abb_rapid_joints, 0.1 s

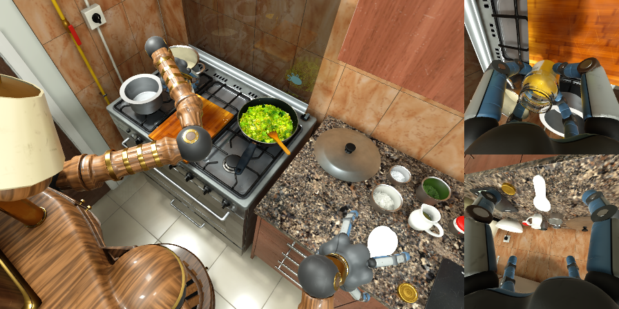R joints 106 73 -61 141 64 -93 -11, 489 -593 1136, 64 -30 -71, 70 61 37, 195, tips 0 -110 179, 109 0 179, 0 109 179, -109 0 179. L joints -45 94 81 110 -79 -88 -16, 729 316 1057, 34 3 -94, -61 -76 -24, 65, tips 0 44 178, 40 0 178, -1 -41 178, -44 1 178. Torso joints 252. Camera 120 -443 1946, 43 35 -83, 62 -79 -1
T_ROB_R: MoveAbsJ [106.4,72.9,-61.2,141.5,64.5,-93.0,-10.9], vmax, fine, tool0;
T_ROB_R: g_MoveTo 195.4;
T_ROB_R: Set_thumb [0.0,-109.6,178.9];
T_ROB_R: Set_index [109.4,0.0,179.0];
T_ROB_R: Set_middle [0.0,109.4,179.0];
T_ROB_R: Set_ring [-109.4,0.0,179.0];
T_ROB_L: MoveAbsJ [-44.8,94.0,80.9,109.9,-79.3,-87.6,-15.8], vmax, fine, tool0;
T_ROB_L: g_MoveTo 64.7;
T_ROB_L: Set_thumb [0.0,43.7,178.1];
T_ROB_L: Set_index [40.2,0.0,178.1];
T_ROB_L: Set_middle [-0.8,-40.5,178.5];
T_ROB_L: Set_ring [-43.5,0.7,178.3];
Set_torso [252.2];

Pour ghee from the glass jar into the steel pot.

T_ROB_R: MoveAbsJ [106.5,72.6,-61.6,141.6,64.1,-92.9,-11.0], vmax, fine, tool0;
T_ROB_L: MoveAbsJ [-41.2,95.6,79.5,108.7,-76.2,-87.3,-18.6], vmax, fine, tool0;
T_ROB_L: g_MoveTo 49.9;
T_ROB_L: Set_thumb [0.0,13.7,163.8];
T_ROB_L: Set_index [-4.3,-0.7,152.7];
T_ROB_L: Set_middle [0.9,4.6,152.5];
T_ROB_L: Set_ring [2.4,-1.0,153.3];
Set_torso [255.4];
